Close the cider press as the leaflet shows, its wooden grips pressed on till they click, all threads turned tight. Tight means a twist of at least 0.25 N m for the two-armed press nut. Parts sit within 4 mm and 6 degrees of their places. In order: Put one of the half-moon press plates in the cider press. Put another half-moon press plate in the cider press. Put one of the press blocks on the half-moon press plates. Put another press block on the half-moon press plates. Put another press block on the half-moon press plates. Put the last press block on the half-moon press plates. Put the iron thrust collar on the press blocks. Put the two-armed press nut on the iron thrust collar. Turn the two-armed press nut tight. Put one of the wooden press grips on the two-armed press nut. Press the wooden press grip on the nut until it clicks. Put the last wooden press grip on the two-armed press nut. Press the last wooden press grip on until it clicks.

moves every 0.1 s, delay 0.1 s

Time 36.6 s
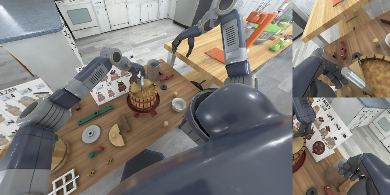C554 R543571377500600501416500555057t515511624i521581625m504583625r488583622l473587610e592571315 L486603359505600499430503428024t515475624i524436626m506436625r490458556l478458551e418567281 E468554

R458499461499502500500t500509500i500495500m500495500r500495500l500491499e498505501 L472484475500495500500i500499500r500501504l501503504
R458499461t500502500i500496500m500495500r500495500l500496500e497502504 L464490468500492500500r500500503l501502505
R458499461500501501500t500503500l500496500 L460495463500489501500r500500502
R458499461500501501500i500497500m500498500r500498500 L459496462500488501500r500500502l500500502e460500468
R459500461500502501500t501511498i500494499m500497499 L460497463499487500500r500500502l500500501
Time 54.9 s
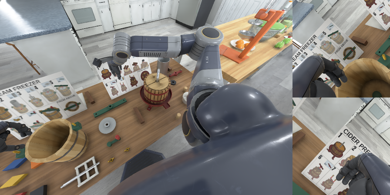C554 R455593358500600500436500577028t515525625i521568626m504568625r488569622l472571609e554542344 L385591269500600500530500405028t515475624i524432626m506432625r490460566l478461559e389577177 E468554

R500499499 B500564500
B500563500
B501560500
B501556500
B500550500
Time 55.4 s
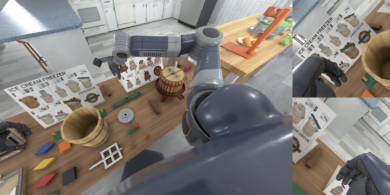C554 R455593358500600500436500577028t515525625i521568626m504568625r488569622l472571609e555542344 L386591269500600500530500405028t515475624i524432626m506432625r490460566l478461559e389577178 E468554

B500542500
B500533500
B500523500
B500512500
hold
